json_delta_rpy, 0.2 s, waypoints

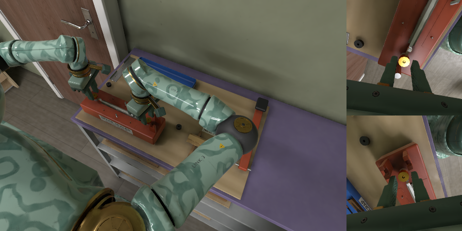R 407 -78 110, -1 -1 -100, -98 19 1, 28. L 410 162 106, 0 1 -100, -98 -19 0, 27. Base. Camera 101 -322 739, 48 23 -85, 44 -90 1

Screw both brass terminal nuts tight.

{"right": {"position": {"x": 0.4, "y": 0.0, "z": 19.5}, "rotation": {"roll": 0.3, "pitch": -0.4, "yaw": 18.5}}, "left": {"position": {"x": 0.5, "y": 0.0, "z": 11.5}, "rotation": {"roll": 0.0, "pitch": 0.0, "yaw": 19.0}}, "base": {"forward": 0.1, "left": 0.1, "turn_left": 0.0}}
